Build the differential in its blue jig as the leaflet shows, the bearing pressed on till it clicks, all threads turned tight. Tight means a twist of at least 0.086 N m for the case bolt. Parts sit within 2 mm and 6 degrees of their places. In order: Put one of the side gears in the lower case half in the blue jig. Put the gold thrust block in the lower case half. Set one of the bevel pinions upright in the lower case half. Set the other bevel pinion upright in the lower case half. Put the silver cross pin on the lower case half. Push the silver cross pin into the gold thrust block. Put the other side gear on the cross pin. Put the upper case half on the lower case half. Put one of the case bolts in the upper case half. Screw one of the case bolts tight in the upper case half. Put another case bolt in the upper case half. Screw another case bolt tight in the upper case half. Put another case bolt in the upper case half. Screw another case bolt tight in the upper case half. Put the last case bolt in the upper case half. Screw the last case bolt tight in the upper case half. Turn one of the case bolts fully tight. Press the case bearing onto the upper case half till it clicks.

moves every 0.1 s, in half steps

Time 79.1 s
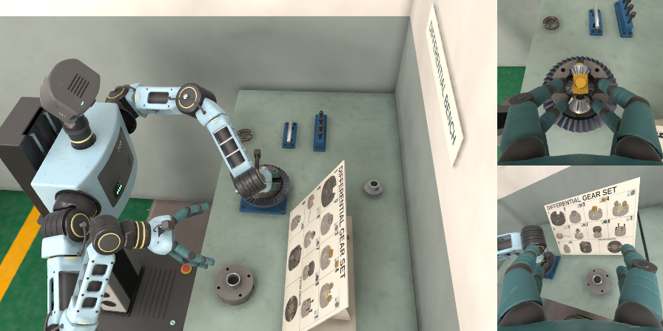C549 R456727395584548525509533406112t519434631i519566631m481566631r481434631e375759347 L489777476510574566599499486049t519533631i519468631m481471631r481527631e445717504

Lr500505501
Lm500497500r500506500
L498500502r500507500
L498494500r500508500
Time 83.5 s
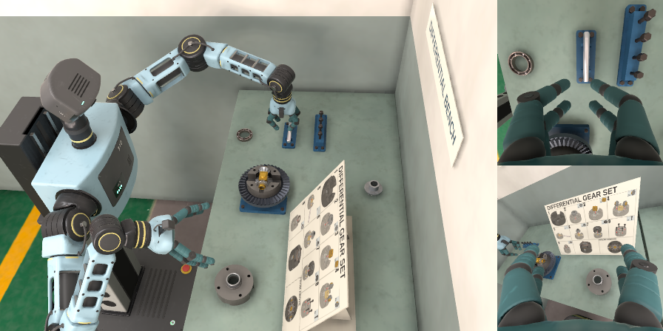C549 R457727396584548526509533406112t519434631i519566631m481566631r481434631e375759347 L510777540501599514599501485027t519522631i519478631m481478631r481522631e439718564

L530556609476500501500
L525554585482498500500
L516544560488498500500
L511532539492500499500
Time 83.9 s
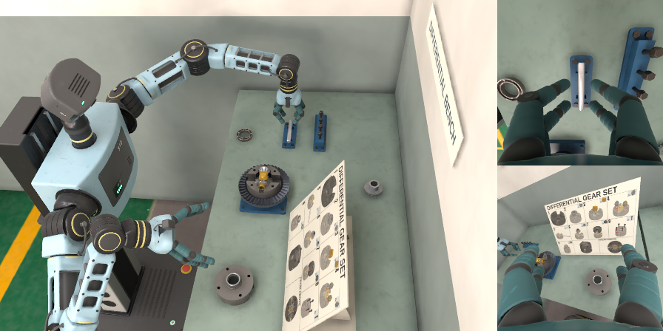C549 R457727396584548525509533406112t519434631i519566631m481566631r481434631e375759347 L514786555500600502599501486027t519522631i519478631m481478631r481522631e439724566

L505518520
hold
hold
hold
hold
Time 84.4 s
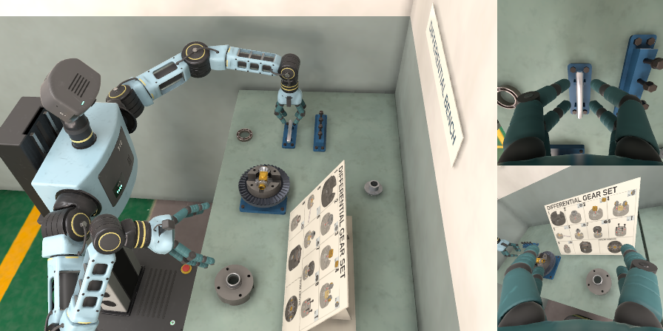C549 R457727396584548525509533406112t519434631i519566631m481566631r481434631e375759347 L515788557500600500599500486027t519522631i519478631m481478631r481522631e439726566

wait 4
L497498496
hold
L497498496
hold
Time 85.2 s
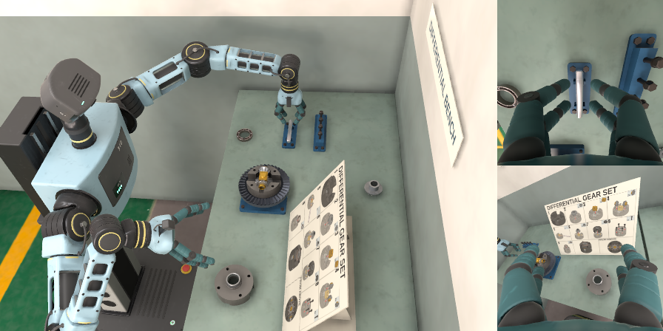C549 R457727396584548525509533406112t519434631i519566631m481566631r481434631e375759347 L515788557500600500599500486027t519522631i519478631m481478631r481522631e439726566

hold
hold
L498510500
L496522501t500499500i500501500r500499500
L496538501500498500500t500496499i500506498m500506499r500494498
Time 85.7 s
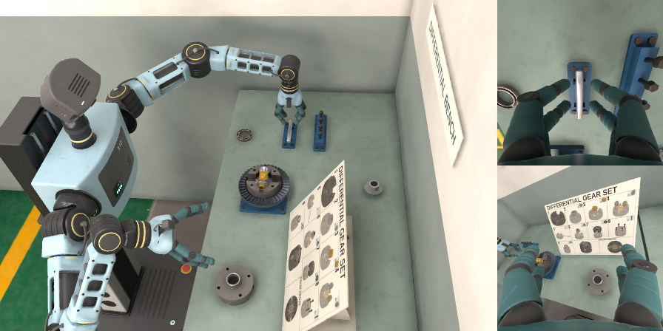C549 R457727396584548525509533406112t519434631i519566631m481566631r481434631e375759347 L515790557500600500599500486027t519522631i519478631m481478631r481522631e439726566

L496550503t500497500i500503500m500503500r500497500
L496546503t500496499i500507498m500506498r500493498
L496536501t500497501i500503501m500503501r500497501
L498520500500500500500t500496501i500504501m500504501r500497501
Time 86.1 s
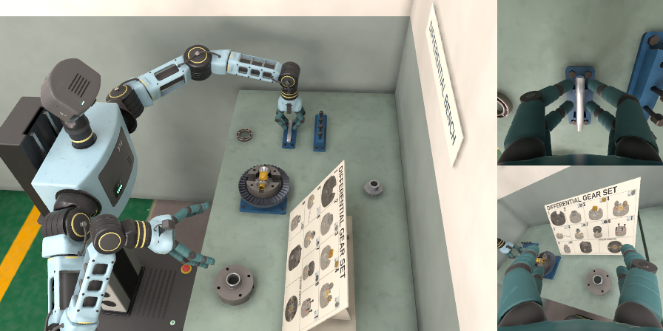C549 R457727396584548525509533406112t519434631i519566631m481566631r481434631e375759347 L515797557500600500599500487017t519518630i519484630m481483630r481516630e440729566

Lt500496501i500503501r500497501
L498502500t500495500i500504500m500504500r500496500
Lt500498499i500502499m500502499r500498499
Lt500495498i500508497m500507497r500493497
Lt500491496i500514494m500514494r500487494
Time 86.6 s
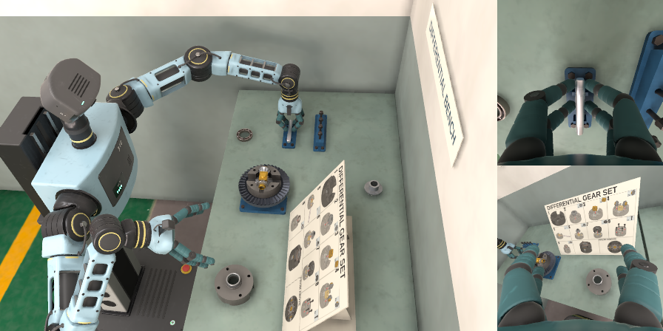C549 R457727396584548525509533406112t519434631i519566631m481566631r481434631e375759347 L515798557500600500599500486010t519513631i519487631m481486631r481513630e440730566

Lt500489495i500518492m500517492r500483492
Lm500516493r500484493
hold
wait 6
L498488498
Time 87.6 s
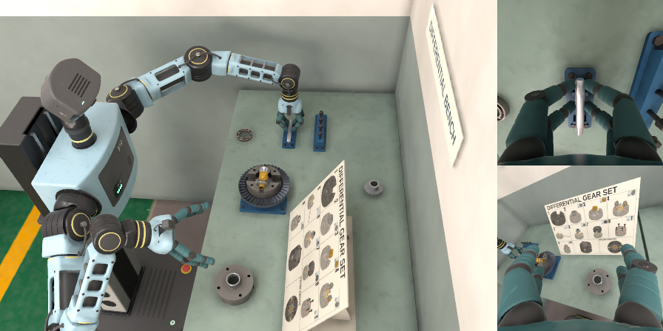C549 R457727396584548525509533406112t519434631i519566631m481566631r481434631e375759347 L515798557500600500599500487008t519512630i519488630m481487630r481512630e440730566

L496474499
L493446491
L487424479
L473410449
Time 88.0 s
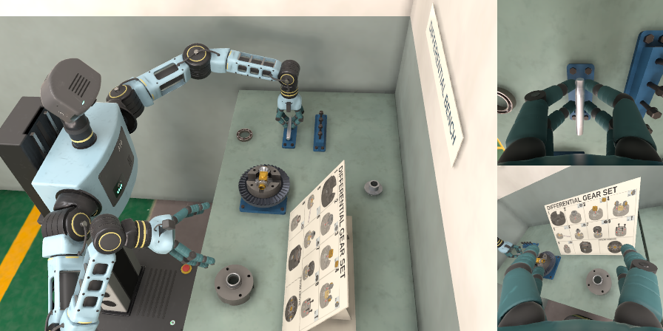C549 R457727396584548525509533406112t519434631i519566631m481566631r481434631e375759347 L515792556500600500599500486008t519512630i519488630m481487630r481512630e439727567

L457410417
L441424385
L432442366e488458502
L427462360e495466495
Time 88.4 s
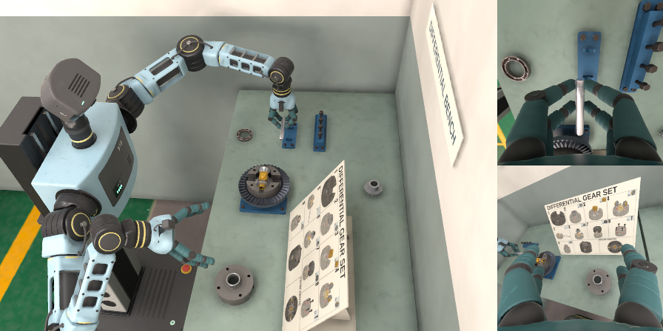C549 R457727396584548525509533406112t519434631i519566631m481566631r481434631e375759347 L507780541501600500599499487008t519512630i519488630m481487630r481512630e436721569

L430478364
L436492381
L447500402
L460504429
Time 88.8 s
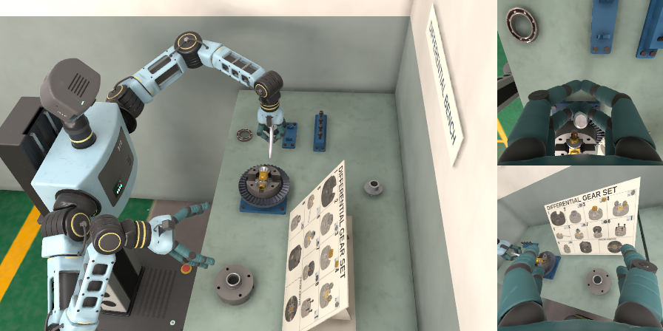C549 R457727395584548525509533406112t519434631i519566631m481566631r481434631e375759347 L497777521501600500599499487000t519507628i519495628m481495627r481504627e436717567

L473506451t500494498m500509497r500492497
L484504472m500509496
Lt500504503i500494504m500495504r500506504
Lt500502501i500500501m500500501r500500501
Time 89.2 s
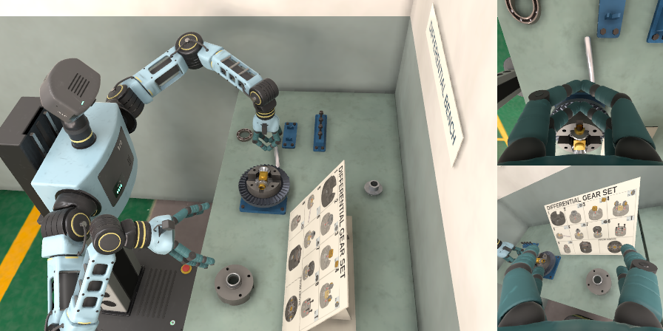C549 R457727395584548525509533406112t519434631i519566631m481566631r481434631e375759347 L494778515500600500599500487000t519507629i519495628m481494629r481506629e437717566

L496500499t500504502i500494503m500496502r500504502
Lt500502501i500496501m500497501
Lt500501501
Li500498501r500502501
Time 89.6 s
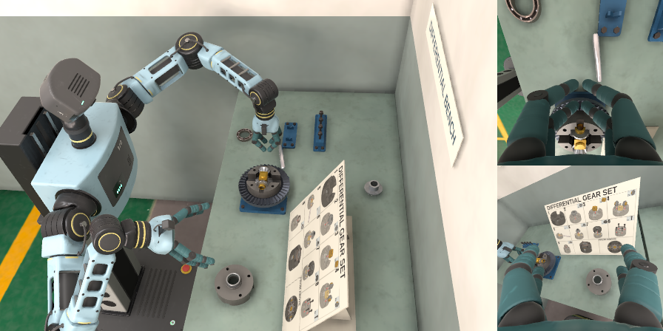C549 R457727395584548525509533406112t519434631i519566631m481566631r481434631e375759347 L494778515500600500599500487005t519511631i519490630m481491631r481509630e437717566

L498498500500504500500t500511500i500488500m500487500r500513500
L500496500500510500500m500488500r500512500
L500494500500524500500i500490500
L502492502500542500500r500505500
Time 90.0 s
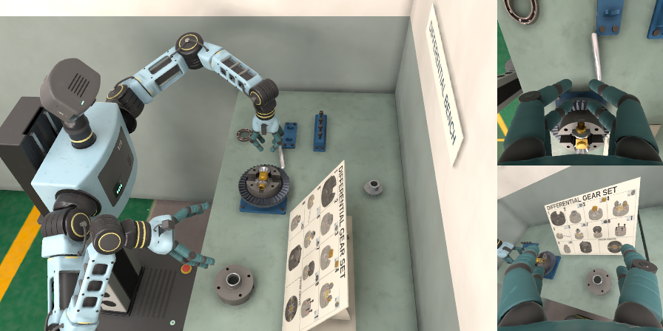C549 R457727395584548525509533406112t519434631i519566631m481566631r481434631e375759347 L494778515500600500598500482025t519521631i519480631m481480631r481520631e437717566

L502492502500560500500
L506494501500578500500
L508496501500590500500
L508498501500598498500
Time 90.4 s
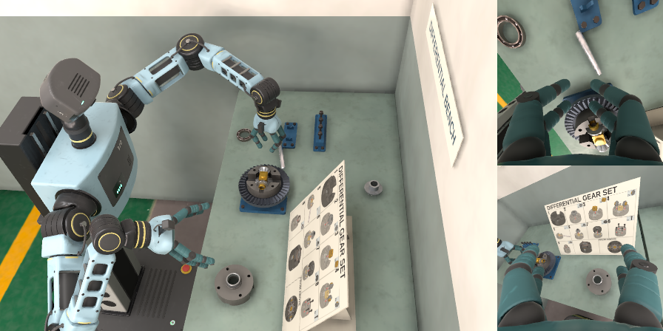C549 R457727395584548525509533406112t519434631i519566631m481566631r481434631e375759347 L495777515499600500585501447027t519522631i519478631m481478631r481522631e438718565

L508502503500602498500
L508504503500602498500e505506495
L508506503500602500500e507502491
L510508501500604500500
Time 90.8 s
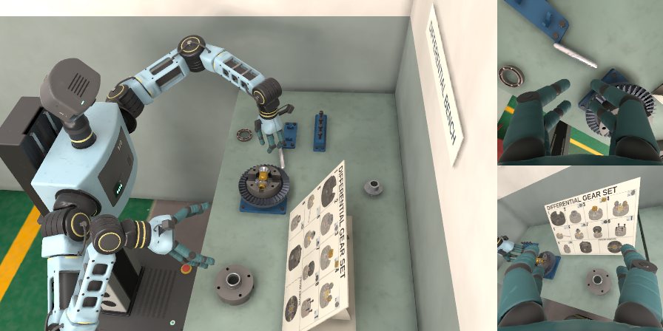C549 R457727395584548525509533406112t519434631i519566631m481566631r481434631e375759347 L497777515500600500544500410027t519522631i519478631m481478631r481522631e439719565

L510510501500604500500
L510512501500604500500
L508514501500602500500
L508514501500602500500
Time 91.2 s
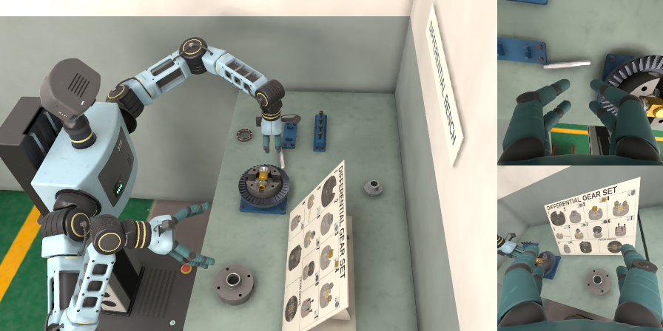C549 R457727395584548525509533406112t519434631i519566631m481566631r481434631e375759347 L499779515500600500489500401027t519522631i519478631m481478631r481522631e440720563

L510518501498602500500
L510520501498604500500
L510522501498604500500
L510524503500604498500
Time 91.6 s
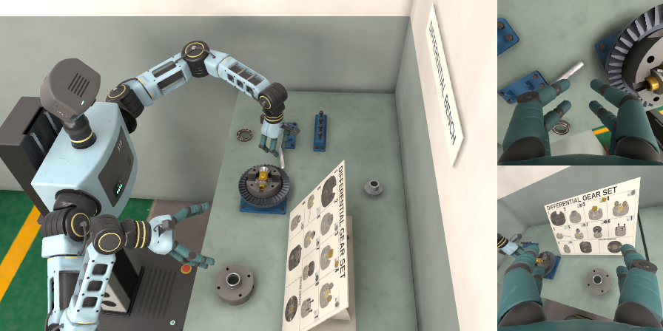C549 R457727395584548525509533406112t519434631i519566631m481566631r481434631e375759347 L501782515499600500437500422027t519522631i519478631m481478631r481522631e441723563

L508528503500600498500e507512493
L508532501500598498500e509514491
L508534501500588500500e507514491
L506534501500576500500e507512491
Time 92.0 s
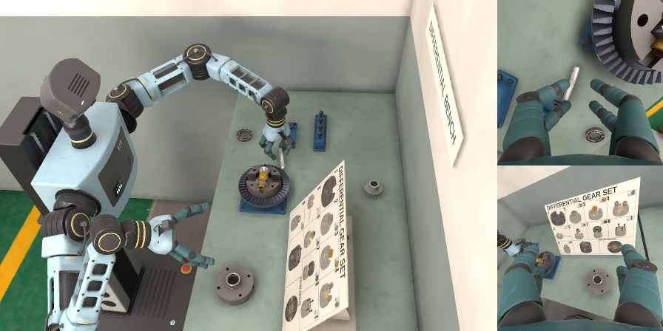C549 R457727395584548525509533406112t519434631i519566631m481566631r481434631e375759347 L502787515500600500406500465027t519522631i519478631m481478631r481522631e442725562

L504528501500560500500e505512493
L502522500500544500500
L500514500500528500500
hold
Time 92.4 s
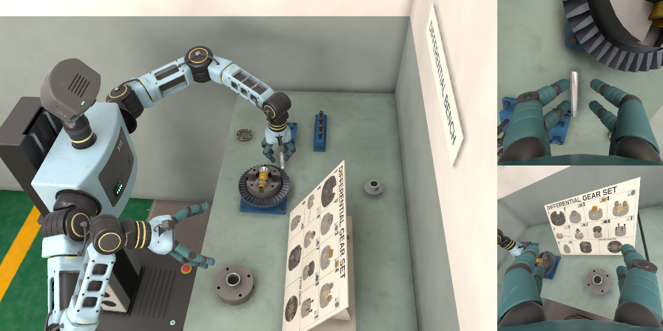C549 R457727395584548525509533406112t519434631i519566631m481566631r481434631e375759347 L503791515500600500400500493027t519522631i519478631m481478631r481522631e443727561

hold
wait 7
L498500502
hold
hold
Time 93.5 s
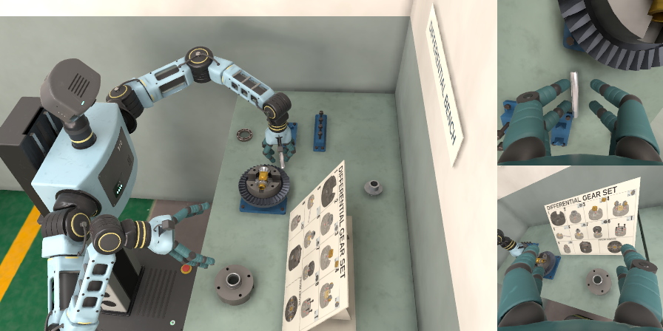C549 R457727395584548525509533406112t519434631i519566631m481566631r481434631e375759347 L503792515500600500400500495027t519522631i519478631m481478631r481522631e443727561

L504508503
L509520505498498498500
L513538504t500497499i500505499m500505499r500495499
L512550502t500497500i500503500m500503500r500497500
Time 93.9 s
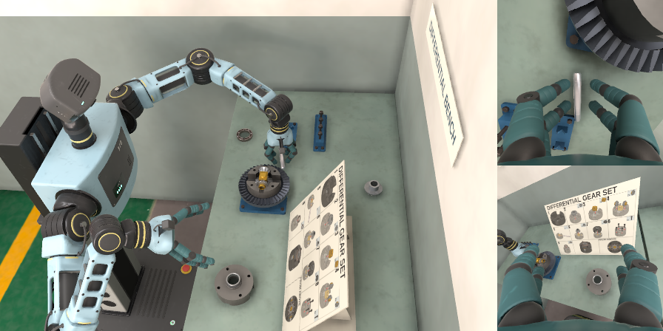C549 R457727395584548525509533406112t519434631i519566631m481566631r481434631e375759347 L505796515500600500400500495025t519521630i519480631m481480631r481520631e443729560

L510548503t500496499i500506498m500506498r500494498
L506538501t500497501i500503501m500503501r500497501
Lt500496501i500503501m500503501r500497501
L498510500i500502501m500502501r500498501
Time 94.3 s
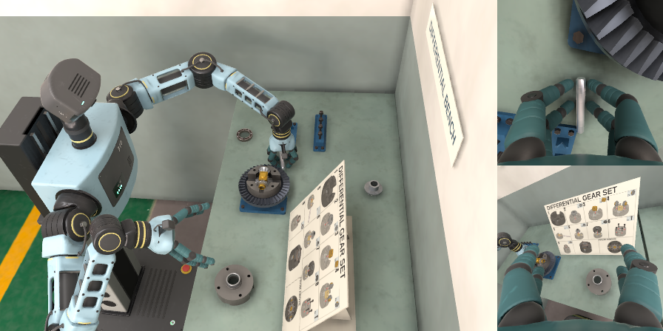C549 R457727395584548525509533406112t519434631i519566631m481566631r481434631e375759347 L506801516500600499400500494017t519516631i519484631m481484631r481517631e444732559

Lt500495500i500504500m500504500r500496500
Lt500495500i500505500m500505500r500495500
Li500505500m500505500
Lt500496498i500505498m500505498r500495498
Lt500492496i500512495m500512495r500489495
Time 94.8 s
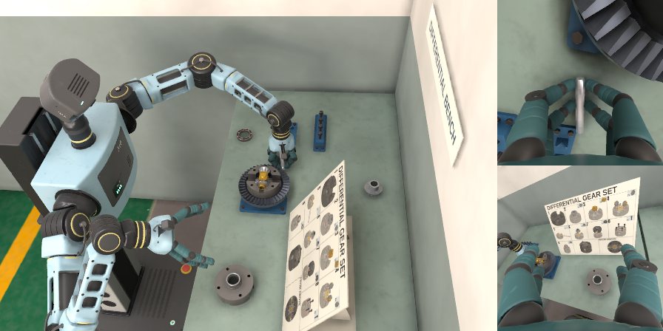C549 R456727395584548525509533406112t519434631i519566631m481566631r481434631e375759347 L506801515500600499400500494010t519513632i519487632m481487631r481514631e444732559

Lt500488494i500517491m500517491r500483491
L498502502t500489495m500516492r500484492
Lm500515493
Lt500490496i500515493
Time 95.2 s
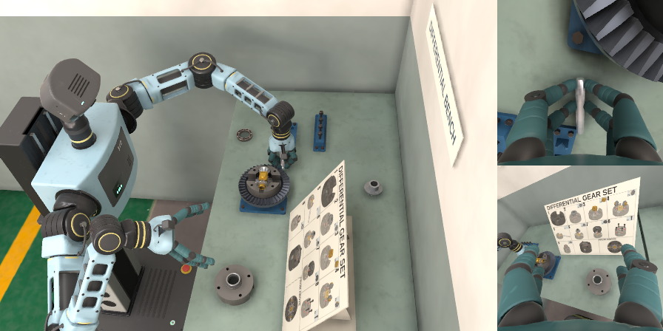C549 R457727395584548525509533406112t519434631i519566631m481566631r481434631e375759347 L506802515500600499400500494008t519512630i519488630m481488630r481512630e444732559

Lr500485493
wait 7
L498488502
L498474502500494500500
L498450500500478500500
L496432501500458500500
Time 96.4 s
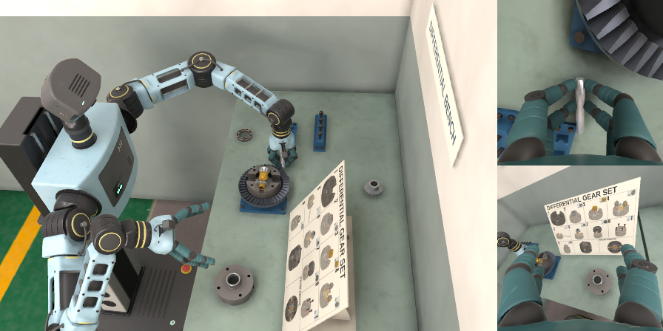C549 R457727395584548525509533406112t519434631i519566631m481566631r481434631e375759347 L506799516500600499400500491008t519512630i519488630m481488630r481512630e444731559

L492424501500434500500
L488426500500414500500
L486436500500404500500
L486444500500398500500e494470503
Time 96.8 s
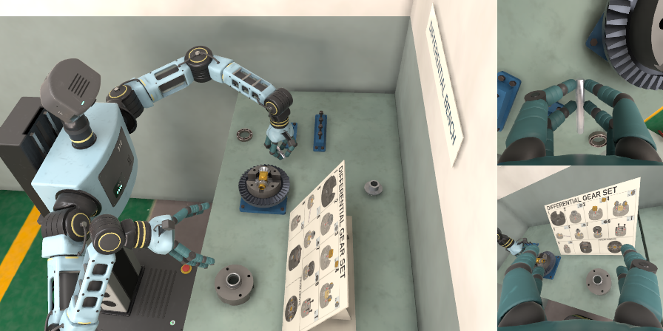C549 R457727395584548525509533406112t519434631i519566631m481566631r481434631e375759347 L505787516501600499412500452008t519512630i519488630m481488630r481512630e442726561

L486456500500396502500e494472501
L484462500500396502500
L482470500500396502500
L482474500500396500500
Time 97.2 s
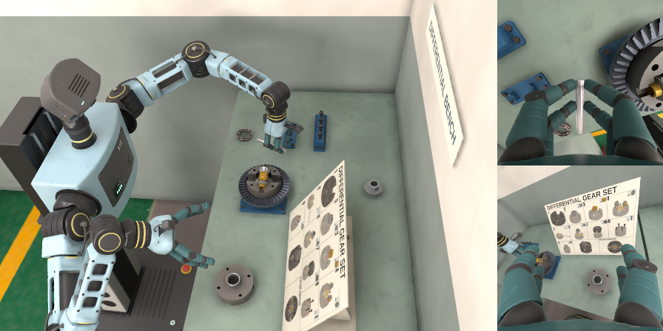C549 R457727395584548525509533406112t519434631i519566631m481566631r481434631e375759347 L503781516500600500452500413008t519512630i519488630m481488630r481512630e441722562

L482478500500394500500
L482480500500394500500
L482484500500394500500
L482486502500396500500
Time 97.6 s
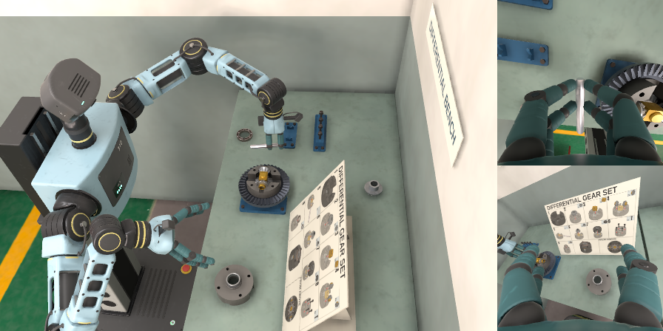C549 R457727395584548525509533406112t519434631i519566631m481566631r481434631e375759347 L500778515501600500507500400008t519512630i519488630m481488630r481512630e440720563

L482490500500396502500e493486505
L482492500498396502500e493486505
L482494500498396502500
L482496500500396500500
